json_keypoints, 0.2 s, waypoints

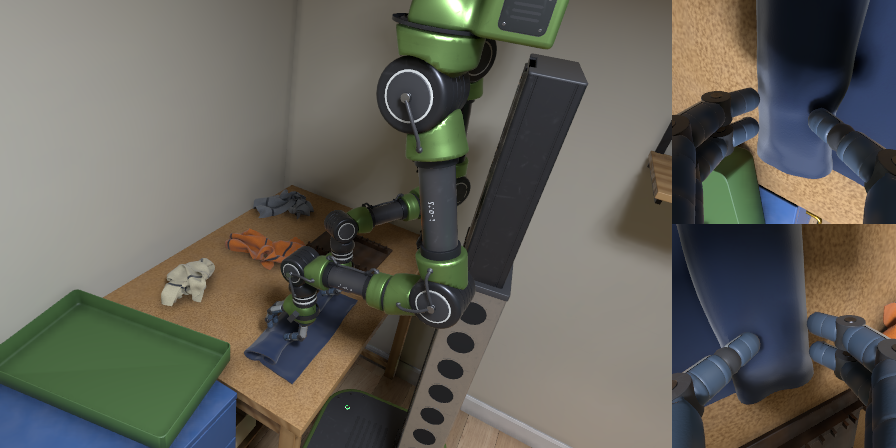R 301 -38 68, 47 -7 -88, 87 -12 47, 34, tips 0 -26 146, 12 24 147, -12 25 147. L 317 173 67, 46 -7 -88, -88 12 -47, 34, tips 0 26 145, 12 -25 147, -12 -25 147. Base. Camera -36 956 939, 25 -81 -52, -92 -37 13
{"right": {"points": [245.0, -30.6, 173.6, 277.3, -35.3, 55.0, 324.4, -41.6, 80.3], "thumb": [0.0, -26.1, 145.8], "index": [11.5, 24.4, 146.6], "middle": [-11.5, 25.4, 146.8]}, "left": {"points": [261.4, 181.5, 173.2, 293.4, 176.4, 54.5, 340.8, 170.0, 79.9], "thumb": [0.0, 26.1, 145.4], "index": [11.5, -25.3, 146.9], "middle": [-11.5, -25.2, 146.9]}, "base": [0.0, 0.0, 0.000]}

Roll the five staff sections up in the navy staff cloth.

{"right": {"points": [245.4, -30.5, 172.3, 277.9, -35.1, 53.8, 324.7, -41.4, 79.0], "index": [11.5, 24.7, 146.7], "middle": [-11.5, 24.8, 146.1]}, "left": {"points": [261.5, 180.7, 171.8, 293.5, 175.6, 53.1, 341.0, 169.2, 78.6], "thumb": [0.0, 26.4, 145.5], "index": [11.5, -25.2, 146.9], "middle": [-11.5, -25.0, 147.0]}, "base": [-0.1, 0.0, 0.000]}
